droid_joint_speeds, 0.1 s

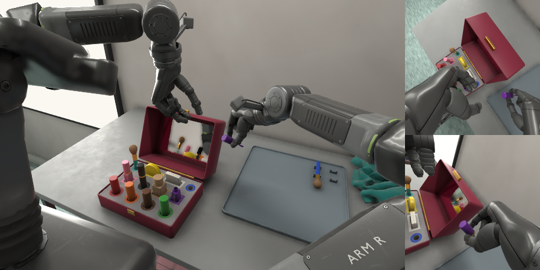R joints 144 48 -124 101 123 -36 7, 565 -137 181, 0 28 -96, 80 57 17, 7, tips 16 30 124, 15 61 125, 7 44 66, -10 42 59, -22 40 54. L joints 151 9 -108 79 130 -88 149, 495 -43 281, 8 -61 -79, -15 -79 59, 32, tips 15 -23 124, 24 -70 125, 7 -70 126, -10 -40 66, -21 -39 60. Torso joints 144. Base. Camera -7 -254 559, 80 29 -53, 34 -94 0

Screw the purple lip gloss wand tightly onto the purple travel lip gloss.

[0.24, 0.06, 0.14, 0.32, -0.58, -0.22, 1.44, 1.00, 0.000, 0.000, 0.000, 0.000, 0.000, 0.000, 0.000, 0.000, 0.000, 0.000, 0.000, 0.000, 0.000, 0.000, 0.000, 0.02, 0.00, 0.01, -0.01, 0.01, -0.02, -0.01, 0.67, 0.000, 0.000, 0.000, 0.000, 0.000, 0.000, 0.000, 0.000, 0.000, 0.000, 0.000, 0.000, 0.000, 0.000, 0.000, -0.007, 0.000, 0.000, 0.00]
